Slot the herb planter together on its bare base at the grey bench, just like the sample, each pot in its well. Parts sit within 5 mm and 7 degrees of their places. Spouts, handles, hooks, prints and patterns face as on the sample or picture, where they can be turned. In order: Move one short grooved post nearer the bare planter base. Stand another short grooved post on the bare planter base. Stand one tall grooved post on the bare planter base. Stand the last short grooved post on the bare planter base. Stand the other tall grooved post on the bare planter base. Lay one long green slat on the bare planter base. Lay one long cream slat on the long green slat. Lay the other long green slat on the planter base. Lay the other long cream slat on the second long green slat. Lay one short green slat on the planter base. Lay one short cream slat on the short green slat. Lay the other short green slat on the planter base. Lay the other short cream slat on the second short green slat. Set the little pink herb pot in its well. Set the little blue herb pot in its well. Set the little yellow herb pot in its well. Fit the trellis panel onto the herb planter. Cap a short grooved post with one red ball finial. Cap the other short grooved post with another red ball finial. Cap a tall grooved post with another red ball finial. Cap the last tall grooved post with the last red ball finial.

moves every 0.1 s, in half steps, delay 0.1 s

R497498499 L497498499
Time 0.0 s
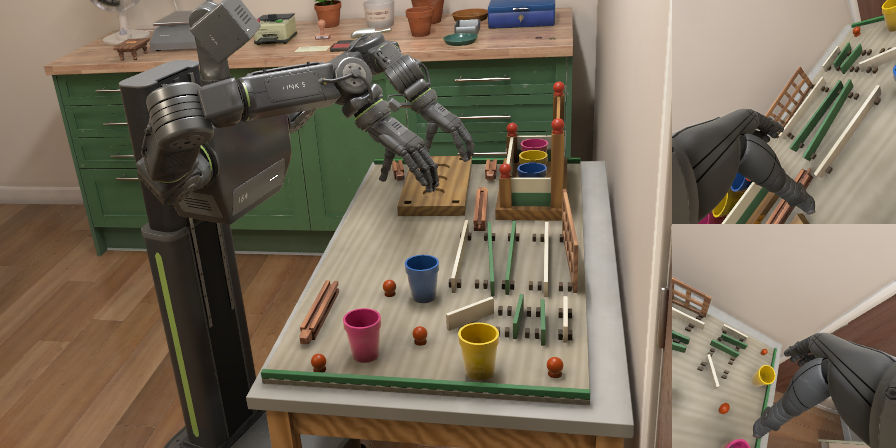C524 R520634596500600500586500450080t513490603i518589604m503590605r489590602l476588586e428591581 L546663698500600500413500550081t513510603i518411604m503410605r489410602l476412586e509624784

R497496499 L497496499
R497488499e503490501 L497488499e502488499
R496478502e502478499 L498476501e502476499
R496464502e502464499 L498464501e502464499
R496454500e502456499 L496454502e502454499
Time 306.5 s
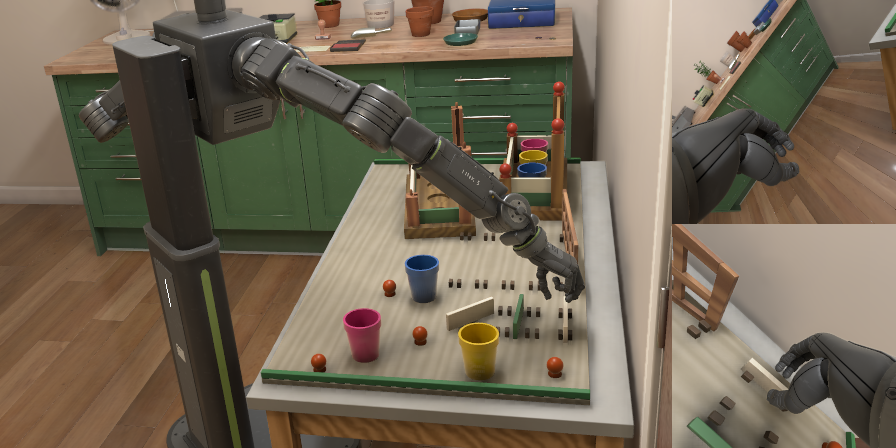C524 R589700596499600502598501479024t513521604i520558605m505557605r492534555l482533550e509608604 L399675832498600502448500415016t512475605i520447606m505446605r492466556l482467550e340641755

R512500497
R503498501499500498500
hold
hold
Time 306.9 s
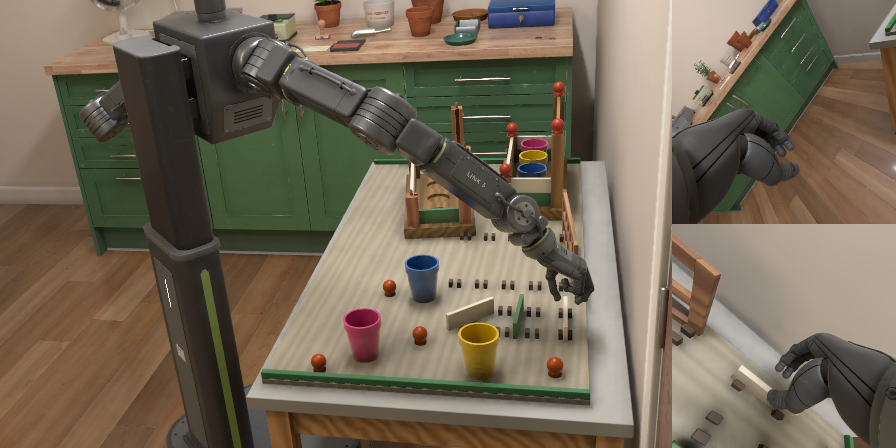C524 R590700596500600501597500477024t513521604i520558605m505557605r492534555l482533550e510609605 L399675832498600502448500415016t512475605i520447606m505446605r492466556l482467550e340641755

hold
R496512502
R495526504497500499500
R495538504
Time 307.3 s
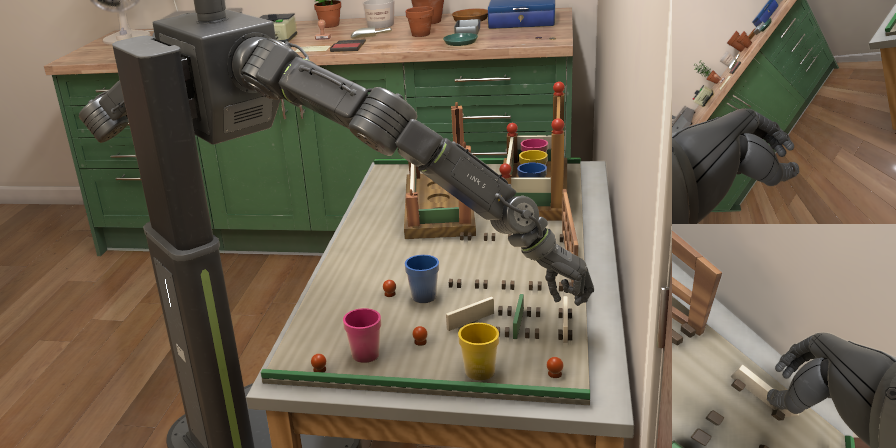C524 R590701596500600501597500477024t513521604i520558605m505557605r492534555l482533550e511609605 L399675832498600502448500415016t512475605i520447606m505446605r492466556l482467550e340641755

R497540503
R498534501
R500526500
R500514500
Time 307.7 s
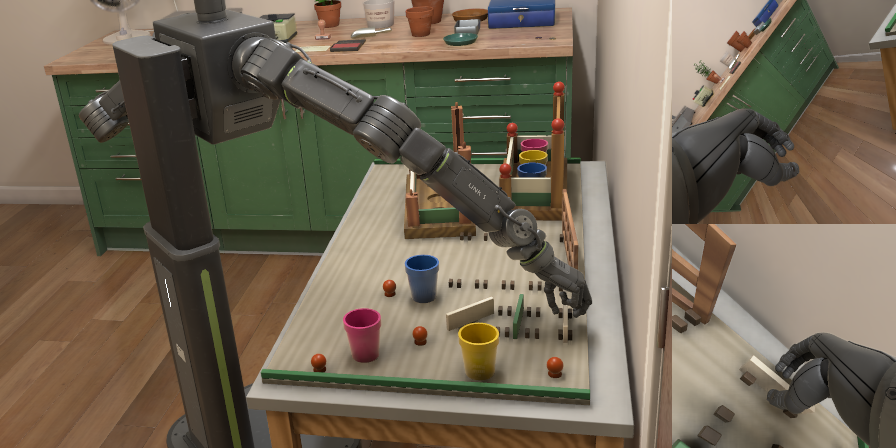C524 R590709596500600500597500477024t513521604i520558605m505557605r492534555l482533550e512615608 L399675832498600502448500415016t512475605i520447606m505446605r492466556l482467550e340641755

hold
hold
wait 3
R499500503
hold
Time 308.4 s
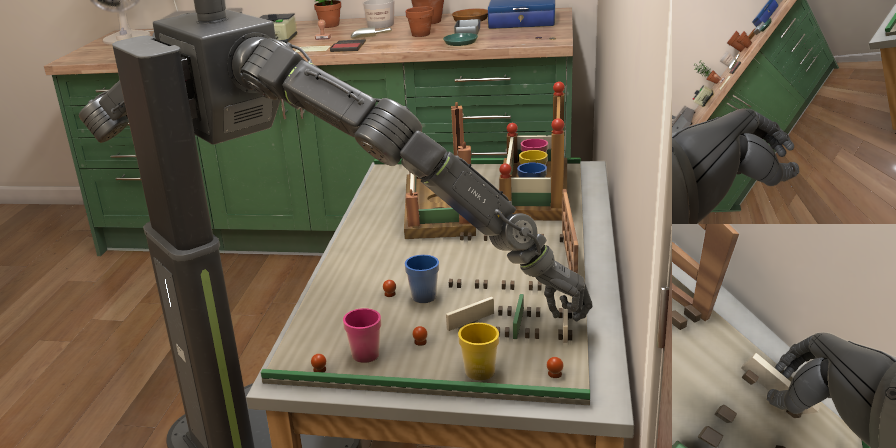C524 R590710596500600500597500477024t513521604i520558605m505557605r492534555l482533550e513616609 L399675832498600502448500415016t512475605i520447606m505446605r492466556l482467550e340641755

hold
R499498503
hold
hold
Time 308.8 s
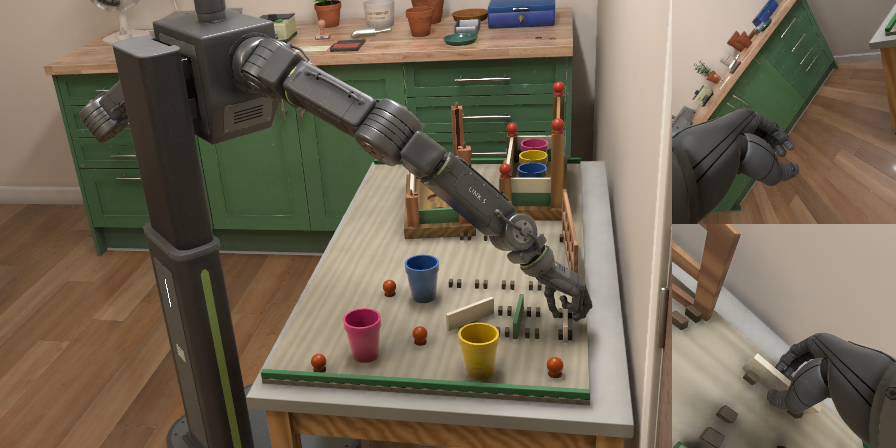C524 R590710597500600500597500477024t513521604i520558605m505557605r492534555l482533550e513616609 L399675832498600502448500415016t512475605i520447606m505446605r492466556l482467550e340641755

Rt500506500i498495500m498494500
Rt501509500i498491500m498489500
Ri499491500m499489500
Ri500490498
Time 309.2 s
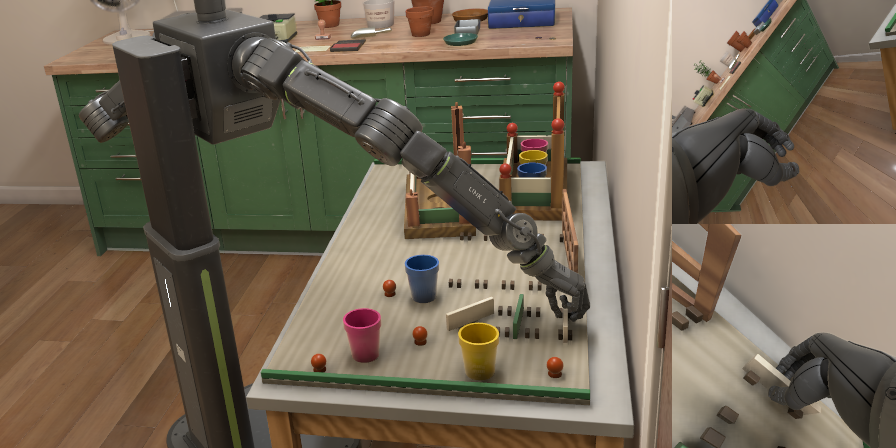C524 R590710597500600500597500477011t513527604i518552606m503550606r492534555l482533550e513616609 L399675832498600502448500415016t512475605i520447606m505446605r492466556l482467550e340641755

Rt500502500
Rt500504500m500497498
Rt499506500i499494499m500497498
Rt499509499i498492499m500497498
